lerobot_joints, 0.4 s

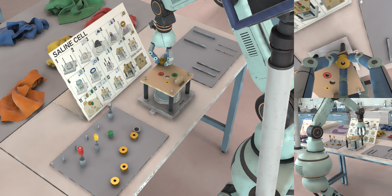R joints 14 26 97 2 49 127, 485 -128 129, 0 0 -100, -80 -60 0, 24, tips 0 -20 147, 18 10 146, -17 11 147. Torso joints 269. Base. Camera -181 870 1100, 43 -57 -70, -80 -60 -1
{"j1.pos": 14.4, "j2.pos": 26.0, "j3.pos": 96.6, "j4.pos": 2.4, "j5.pos": 49.4, "j6.pos": 127.4, "grip.pos": 17, "thumb_x.pos": 0.0, "thumb_y.pos": -20.0, "thumb_z.pos": 146.6, "index_x.pos": 17.5, "index_y.pos": 10.1, "index_z.pos": 146.0, "middle_x.pos": -16.9, "middle_y.pos": 10.8, "middle_z.pos": 146.9, "t1.pos": 268.8, "forward.pos": 0.0, "left.pos": 0.0, "turn_left.pos": 0.0}

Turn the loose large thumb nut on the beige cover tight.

{"j1.pos": 14.4, "j2.pos": 26.0, "j3.pos": 96.8, "j4.pos": 2.5, "j5.pos": 49.4, "j6.pos": 169.6, "grip.pos": 7, "thumb_x.pos": 0.0, "thumb_y.pos": -10.7, "thumb_z.pos": 142.4, "index_x.pos": 7.2, "index_y.pos": 5.1, "index_z.pos": 141.1, "middle_x.pos": -5.9, "middle_y.pos": -0.2, "middle_z.pos": 139.9, "t1.pos": 268.8, "forward.pos": -0.1, "left.pos": 0.1, "turn_left.pos": 0.0}
